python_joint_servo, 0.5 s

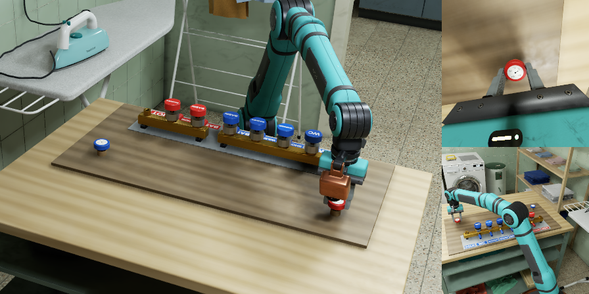R joints -40 26 74 0 79 31, 712 552 50, 0 0 -100, -16 99 0, 42. Base. Camera 2171 1005 1004, -77 -42 -48, -50 86 6
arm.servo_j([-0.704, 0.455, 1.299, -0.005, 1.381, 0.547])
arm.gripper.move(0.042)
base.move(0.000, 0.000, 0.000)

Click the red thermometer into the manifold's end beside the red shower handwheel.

arm.servo_j([-0.702, 0.452, 1.267, -0.002, 1.422, 0.545])
arm.gripper.move(0.033)
